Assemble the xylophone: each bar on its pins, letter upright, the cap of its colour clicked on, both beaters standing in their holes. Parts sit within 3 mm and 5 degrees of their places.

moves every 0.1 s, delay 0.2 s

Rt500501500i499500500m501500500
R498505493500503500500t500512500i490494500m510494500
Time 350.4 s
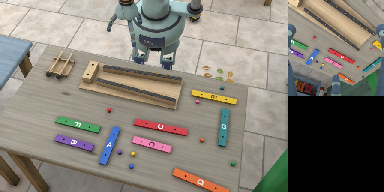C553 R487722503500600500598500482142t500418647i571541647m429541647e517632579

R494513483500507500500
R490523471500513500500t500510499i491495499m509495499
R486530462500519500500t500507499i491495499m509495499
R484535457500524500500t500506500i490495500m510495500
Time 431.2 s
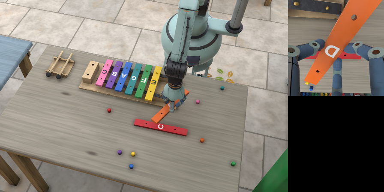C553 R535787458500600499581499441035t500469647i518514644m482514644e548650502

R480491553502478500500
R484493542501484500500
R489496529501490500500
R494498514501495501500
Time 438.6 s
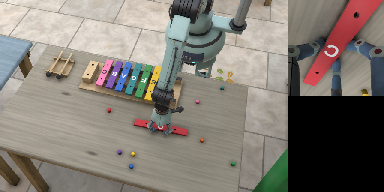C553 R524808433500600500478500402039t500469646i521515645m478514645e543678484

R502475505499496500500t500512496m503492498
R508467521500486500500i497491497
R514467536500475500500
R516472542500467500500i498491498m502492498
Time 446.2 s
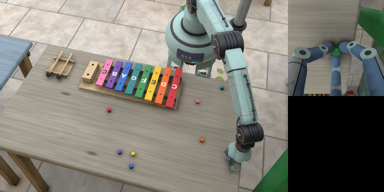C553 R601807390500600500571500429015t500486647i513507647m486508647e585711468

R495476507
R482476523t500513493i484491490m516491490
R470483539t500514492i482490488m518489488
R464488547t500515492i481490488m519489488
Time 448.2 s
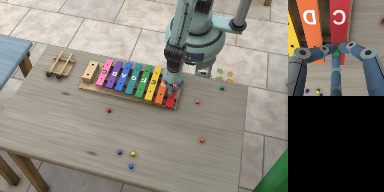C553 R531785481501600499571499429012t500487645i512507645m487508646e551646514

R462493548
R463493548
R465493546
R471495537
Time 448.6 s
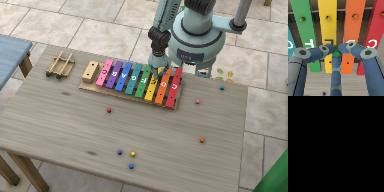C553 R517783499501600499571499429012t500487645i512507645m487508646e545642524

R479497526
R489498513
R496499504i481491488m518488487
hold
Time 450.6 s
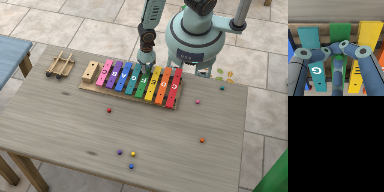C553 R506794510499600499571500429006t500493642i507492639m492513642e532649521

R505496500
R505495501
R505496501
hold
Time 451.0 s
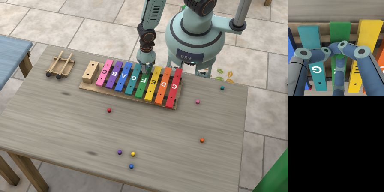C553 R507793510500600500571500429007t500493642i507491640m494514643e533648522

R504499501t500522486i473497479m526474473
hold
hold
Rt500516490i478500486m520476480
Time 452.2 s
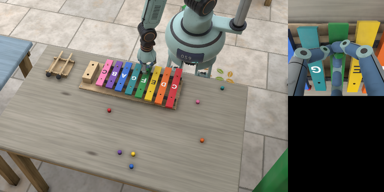C553 R507793510500600500571500429009t500490644i510495641m487510645e533648522

R502498500
R502496500i496507501m510496495
R501491499i495505500m511496495
R501486499t500503499i494504499m512496494
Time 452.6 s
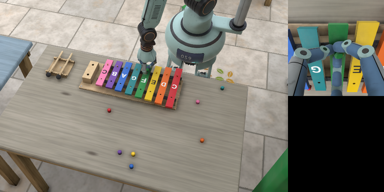C553 R507792510500600500571500429010t500490644i512497642m487511646e533648522

R501484500t500502499i494506499m505492496
R500484500t500499501i497508501m501493499
R500488500t500497502i498508502m500495500
R500493500m502497499
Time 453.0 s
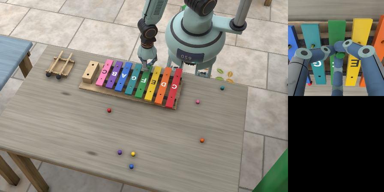C553 R508785510500600500571500429011t500491644i513502644m485508646e538644526

R500497500t500495502i500505502m502499501
Ri499504501m503499500
Ri499504501
Rm504499499
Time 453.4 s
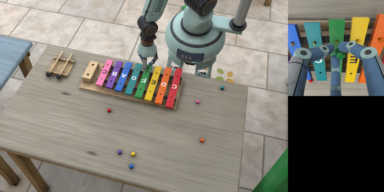C553 R508784510500600500571500429016t500486646i515507647m484508647e540643527

hold
Ri497501499m504500499
R500498500i497500499m504500499
R500494500m505500499
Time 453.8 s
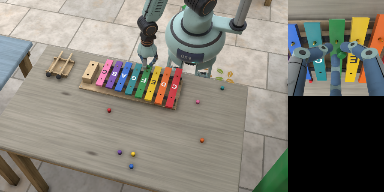C553 R508784510500600500571500429017t500485647i515510648m485507647e540643527

R500493500i496499498
R500495500i496498498
Ri495498498m505499498
Ri495498498
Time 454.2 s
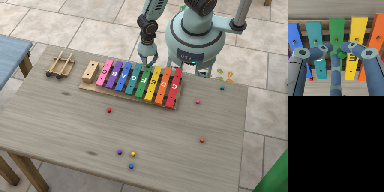C553 R508781510500600500571500429016t500485647i515509647m486508648e542641529

hold
Rt500501500i496498498m505498498
Rt500504498i493496496m508496496
Rt500507497i490494495m511494495
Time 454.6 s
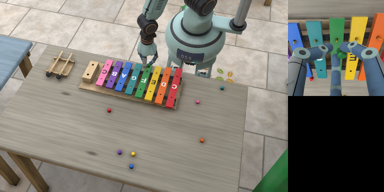C553 R508781510500600500571500429015t500486647i515508647m486507647e542641529

hold
Ri490497496
hold
hold
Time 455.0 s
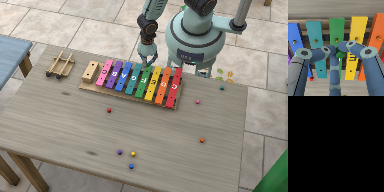C553 R508781510500600500571500429008t500492644i515504646m488503646e542641529

hold
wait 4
R497502490
R493503479
R489504468
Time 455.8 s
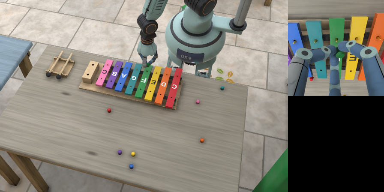C553 R507781509500600500571500429008t500492644i515504646m488503646e541642528

R488505462
R487506458
R486506458
R486506458
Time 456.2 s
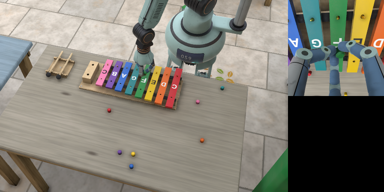C553 R502784493500600501571500429008t500492644i515504646m488503646e538647520

R487506459
R487506459
R487509459
R488516462
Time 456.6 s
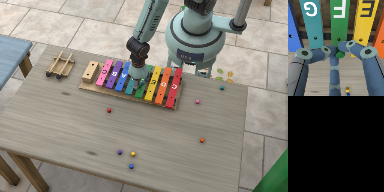C553 R497786475500600501571500429008t500492644i515504646m488503646e533654511

R489524466
R491531473
R493534480
R496530488
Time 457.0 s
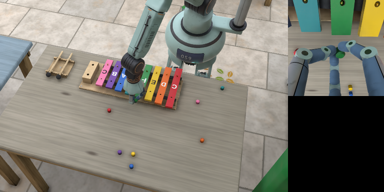C553 R492796460501600501571500429008t500492644i515504646m488503646e528666501

R498522494
R499511498
hold
R500500500
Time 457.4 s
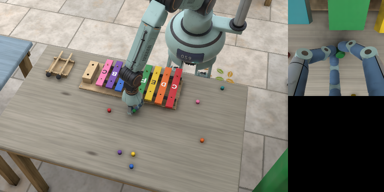C553 R491806457501600501571500429008t500492644i515504646m488503646e525674496

hold
Rt500499500m509499496
Rt500496501i494500497m505501497
Rt500490502i501504499m498505499
Rt500487502i505507500m493508500
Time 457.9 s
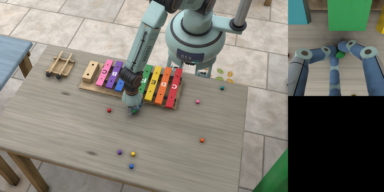C553 R491806456500600500571500429009t500491644i515504646m487503646e525674496

Rt500489502i506507501m493508501
Ri505505501m494506501
Ri502502501m497502501
Rm499500500
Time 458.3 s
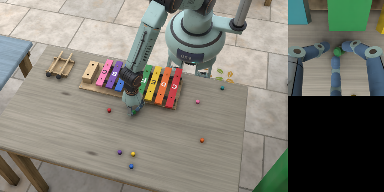C553 R491806457500600500571500429029t500477647i520511646m481511647e525674496

R500498500
R500486500
R500473500
R501468500
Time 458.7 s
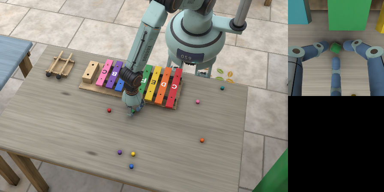C553 R491801456500600500571500429031t500477647i520512647m480512647e525672497

R501472499
R500484499
hold
hold
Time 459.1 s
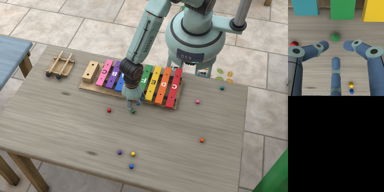C553 R491792456500600500571500429031t500477647i520512647m480512647e529666501

hold
R500510502500499500500t500498500i501500500m499501500
R499521503500497500500
R499528503500497500500t500499500
R499528502500498500500t500507500i494497500m505497500
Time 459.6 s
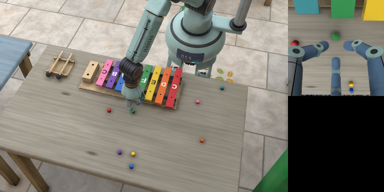C553 R491796457500600500572500431033t500475647i521512647m479512647e527668500

R500523502t500513500i489494500m510494500
R500517501t500510500i492496500m508495500
R500509500t500504498i494496497m506497498
Rt500505497i492495495m508496496
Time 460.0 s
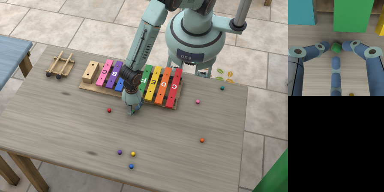C553 R491806458501600500573500432018t500484647i515509647m484509647e524674496

Ri492496496
Rt500505498m509496496
Ri492497497
hold
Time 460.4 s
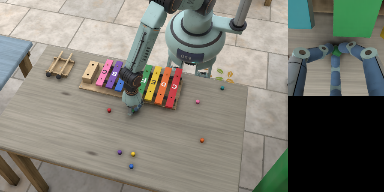C553 R491807457500600500573500432013t500487646i513506646m486507646e524675496

R500500500
R500493500
R501486500502500501500
R502486500509500509500t500503499i493498497m507498497
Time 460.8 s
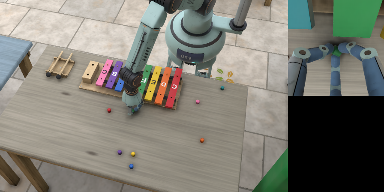C553 R491806457500600500573500432012t500487645i512507646m486507646e525674497

R503492498516500517500t500501500i495498498m505499498
R503497497520499521500m506499498
R502500497522500523500t500503499i493498497m507498497
R501502497522500523500t500504498
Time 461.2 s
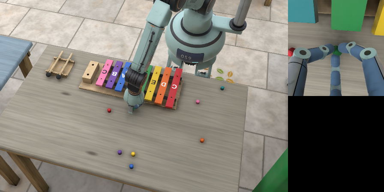C553 R491802458484597516572523434012t500487646i512506646m487506646e532674491

R502503497522500524500i492497496m508497496
R502504497522499524500
R502505498522499524500
R501506499522500523500i492497496
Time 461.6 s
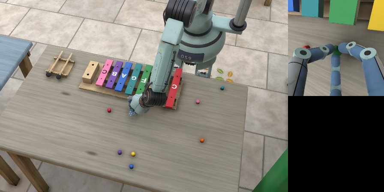C553 R491802458454577544557564448011t500488645i512507646m487507646e541689479

R501508500521500522500
R501512500514500516500
R501513500507500508500
R501509501503500503500t500502499i493498497m507498497
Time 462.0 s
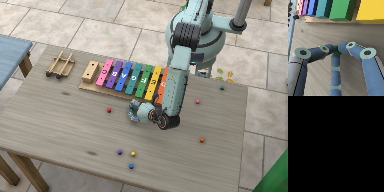C553 R491804458434542562531591472011t500488645i512506646m487507646e546712471

R500503501502499501500t500501500i494499498m506498498
hold
R500500500500500500500
Rt500501499i496499498m504499498
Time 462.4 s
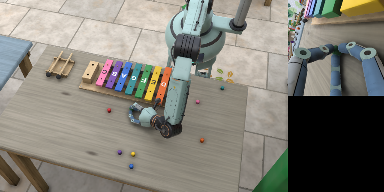C553 R491806458432536564527593476012t500487646i512507646m487507646e546716470

Ri499499499m502500499
R500499500t500499500i501501500m499501500
Rt500497500i503502500m497502500
R500499500t500494500i504503500m496502500
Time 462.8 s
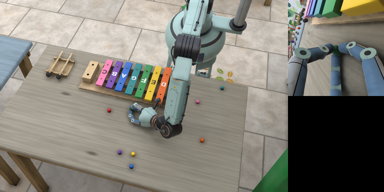C553 R491806458432536564527593476013t500487646i513507647m486507646e546716470

Rt500492501i506504500m494504500
Rt500493501m496503500
hold
Ri503502500m498503500
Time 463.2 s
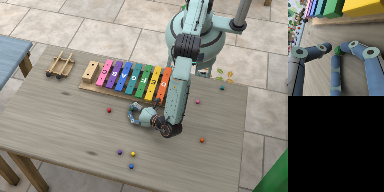C553 R491806458432536564527593476024t500480646i517510646m482509646e546715470

Rm498503501
hold
R501500499t500499500i503503501m497504501
R503498497m497505501
R507496494499500499500t500499500i502503501m497505501
R509492491496500495500i500501500
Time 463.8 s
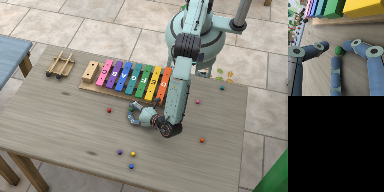C553 R491805457432536564527593475030t500477647i521511646m480511646e547715470

R509488491491500490500i499499500m499500500
R504486496484500484500m501498500
R498486502480500479500
R494485506477501476500
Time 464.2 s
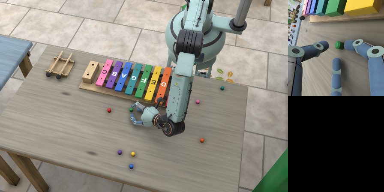C553 R495802454436549559537587467034t500476647i521513647m478514647e547702473

R492486508477501475500
R491487508478500475500
R491488508477500475500
R491488508477501476500
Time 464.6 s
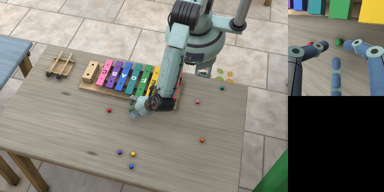C553 R493797456461584537562554443032t500476647i521512647m479513647e538677487

R491489507479501478500
R492492505483500483500
R495495504489500488500
R498497502494500494500
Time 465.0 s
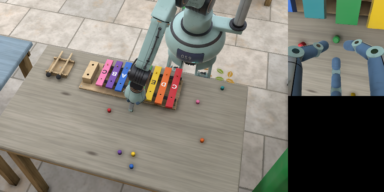C553 R490793459492599508573511432032t500476647i521512647m479513647e530666500

hold
hold
hold
R499511501i499500500m501499500
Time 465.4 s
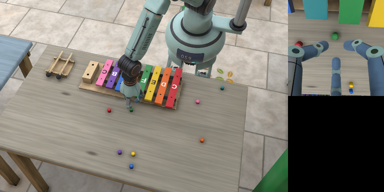C553 R489792459500600500573500432032t500476647i521512647m479513647e528665502

R499521503
R499526503
R499527502t500506500i495497500m505497500
R499523501t500510500
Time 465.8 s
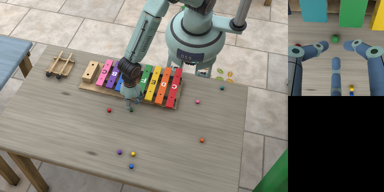C553 R489798460500600500573500432031t500476647i520512647m480512647e526669500

R500517501500500500500t500505500i495497500m505497500
R501509501t500505500i495497500m505497500
R500503500t500502499i497498498m503498498
Rt500508497i491494495m510494495
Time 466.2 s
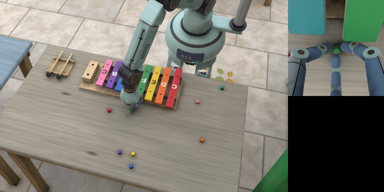C553 R489807460500600500573500432019t500484647i515509647m484509647e523674497

Rt500513493i484491490m516490490
Rt500517491i481489488m520488487
Ri481489488
R500497500i481489488
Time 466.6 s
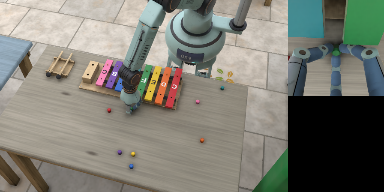C553 R489807460500600500573500432013t500486646i513507645m487507646e523674497

R500485500
R501471502
R506459513m519489488
R510455527
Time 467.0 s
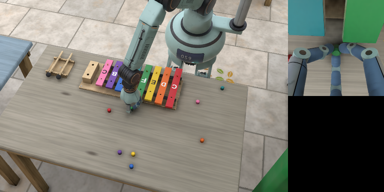C553 R489802460500600500573500432012t500487646i513507645m488507646e525670500

R516466542501501499500
R520480552
R521488556500502500500
R522491557
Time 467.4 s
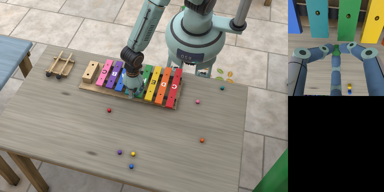C553 R495786477500600500573500431012t500487646i513507645m488507646e533654512

R523492558501501500500
R521493555501501499500
R517495544501501499500
R512496531
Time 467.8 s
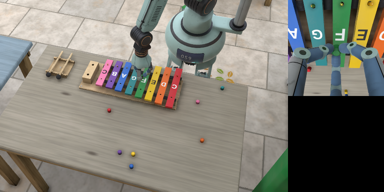C553 R503783499500600499571500430012t500487646i513507645m488507646e539644525

R507498516
R502500505
hold
hold
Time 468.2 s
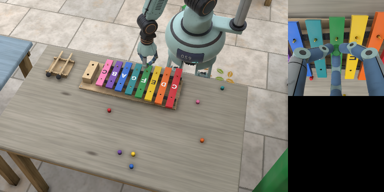C553 R508781510500600500571499429012t500487646i513507645m488507646e542641529

R500508500t500514493i483490490m517490490
R500515500t500512494i486492492m514492492
R499518500t500510495i488493494m512493494
R499517500t500509496i490494495m510494495
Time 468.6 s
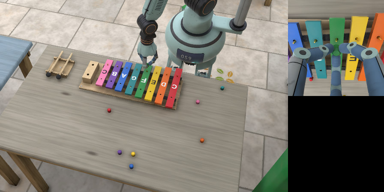C553 R508785510501600500571500430012t500487646i513507645m488507646e539643527

R500515500t500508496i491495495m509495495
R500512500t500510495i487493493m513493493
R500509500t500519489i477487484m523487484
R500506500t500527482i469481474m532482474
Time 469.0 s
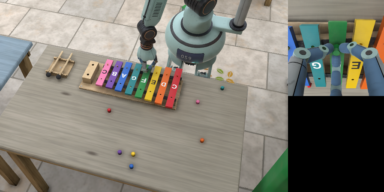C553 R507791510501600500571500429013t500487646i513508646m487508646e534647523

R500507500i468481473m532481473
R500509500t500527481i467480471m533480471
R501510500t500528481i466480469m534480469
R501511500i465479469
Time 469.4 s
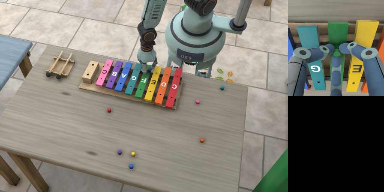C553 R507792510500600500571500429011t500488644i512508645m488508645e533648522

R500510500
R500507500
R501502499
R501498499
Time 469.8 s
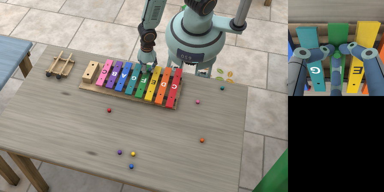C553 R507793510500600500571500430010t500489644i512508644m488507644e532649522

R500496500
R500496500
hold
hold
